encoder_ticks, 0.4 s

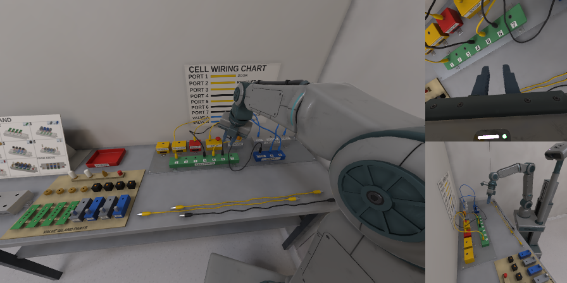R joints -17 3 9 100 8 59 28, 481 226 224, 22 24 -94, -8 -96 -27, 23. Torso joints 374. Base. Head 14 37. Camera 7 172 579, 77 20 -61, 25 -97 0
1859,2087,2146,3189,2139,2717,2369,23,374,0,0,2048,2212,2473

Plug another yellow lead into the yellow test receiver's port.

1867,2090,2140,3184,2237,2805,2471,23,373,0,0,2048,2211,2474
